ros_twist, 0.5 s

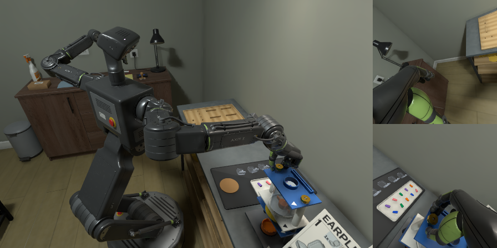R 196 -658 276, 1 3 -100, 87 -50 -1, 32, tips 15 23 124, 24 71 125, 7 71 126, -10 41 66, -21 40 59. L 311 483 385, 0 0 -100, -100 0 0, 96, tips 15 12 123, 21 -106 124, 4 -106 125, -13 -107 122, -28 -104 102. Base. Camera -415 -793 815, 61 57 -55, 67 -74 -3

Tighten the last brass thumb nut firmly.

right_twist: {linear: {x: 0.000, y: -0.003, z: 0.000}, angular: {x: 0.00, y: -0.04, z: 1.77}}
right_gripper: {position: 0.032}
right_thumb: {thumb_x: 0.000, thumb_y: 0.000, thumb_z: 0.000}
right_index: {index_x: 0.000, index_y: 0.000, index_z: 0.000}
right_middle: {middle_x: 0.000, middle_y: 0.000, middle_z: 0.000}
right_ring: {ring_x: 0.000, ring_y: 0.000, ring_z: 0.000}
right_little: {little_x: 0.000, little_y: 0.000, little_z: 0.000}
left_twist: {linear: {x: 0.000, y: -0.001, z: 0.000}, angular: {x: 0.00, y: 0.00, z: 0.00}}
left_gripper: {position: 0.096}
left_thumb: {thumb_x: 0.000, thumb_y: 0.000, thumb_z: 0.000}
left_index: {index_x: 0.000, index_y: 0.000, index_z: 0.000}
left_middle: {middle_x: 0.000, middle_y: 0.000, middle_z: 0.000}
left_ring: {ring_x: 0.000, ring_y: 0.000, ring_z: 0.000}
left_little: {little_x: 0.000, little_y: 0.000, little_z: 0.000}
cmd_vel: {linear: {x: 0.000, y: 0.000}, angular: {z: 0.000}}
